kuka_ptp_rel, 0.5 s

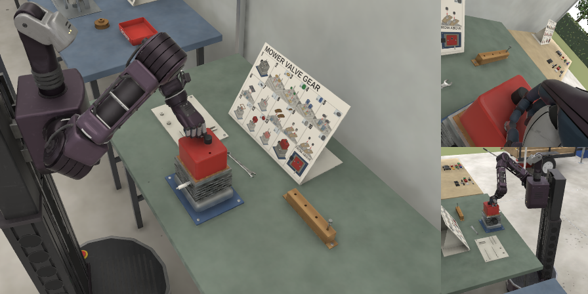R joints 133 -2 -127 118 105 -77 158, 393 -13 208, 1 0 -100, 54 -84 1, 2, tips 12 27 91, 16 46 93, 5 37 56, -8 35 50, -18 34 45. Torso joints 653. Base. Camera 209 -927 1080, 20 68 -70, 96 -27 1

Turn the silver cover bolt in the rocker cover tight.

PTP_REL {A1 -0.01, A2 0.16, A3 -0.10, A4 0.09, A5 -0.11, A6 0.09, A7 -0.04}
GRIP(12.1)
SET_thumb({thumb_x 2.9, thumb_y -3.0, thumb_z 0.0})
SET_index({index_x -1.0, index_y 12.5, index_z -2.4})
SET_middle({middle_x 0.0, middle_y -1.0, middle_z 3.8})
SET_ring({ring_x 0.0, ring_y -1.0, ring_z 4.2})
SET_little({little_x -0.3, little_y 0.0, little_z 1.2})
